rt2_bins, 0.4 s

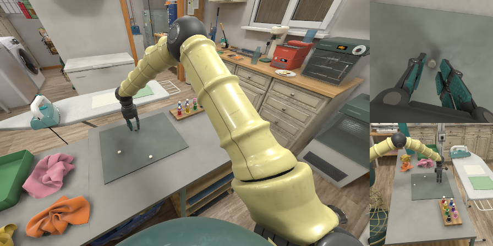R 850 36 52, 1 0 -100, -5 -100 0, 31. Base. Camera 129 -31 626, 71 -28 -65, -37 -93 0

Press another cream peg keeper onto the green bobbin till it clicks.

0 128 128 113 128 128 128 183 128 128 128
